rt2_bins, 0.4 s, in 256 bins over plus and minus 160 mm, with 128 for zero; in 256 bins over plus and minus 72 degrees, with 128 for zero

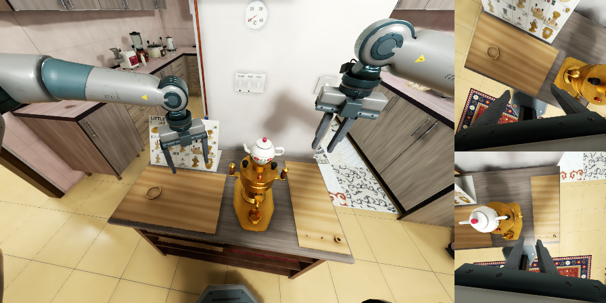R 481 -311 1214, 0 0 -100, -40 -92 0, 32. L 520 114 1107, 0 0 -100, 38 -93 0, 108. Camera 138 -5 1521, 73 -3 -68, -4 -100 0

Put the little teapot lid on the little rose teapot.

0 124 122 122 128 128 128 191 128 128 128 128 128 128 40
